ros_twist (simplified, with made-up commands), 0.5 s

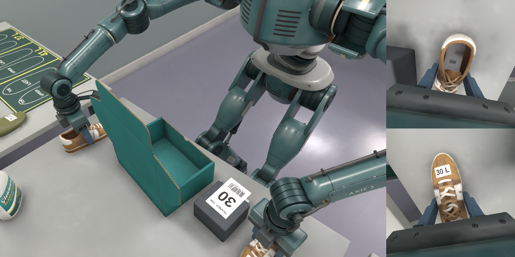R 601 -293 25, -11 0 -99, 7 100 -1, 55. L 464 325 23, 1 0 -100, 7 100 0, 54. Base. Camera 762 390 666, -48 -51 -71, -73 69 0

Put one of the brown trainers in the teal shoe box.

right_twist: {linear: {x: 0.002, y: 0.002, z: 0.150}, angular: {x: 0.00, y: 0.00, z: 0.00}}
right_gripper: {position: 0.049}
left_twist: {linear: {x: 0.001, y: -0.001, z: 0.150}, angular: {x: 0.00, y: 0.00, z: 0.00}}
left_gripper: {position: 0.048}
cmd_vel: {linear: {x: 0.000, y: 0.000}, angular: {z: 0.000}}
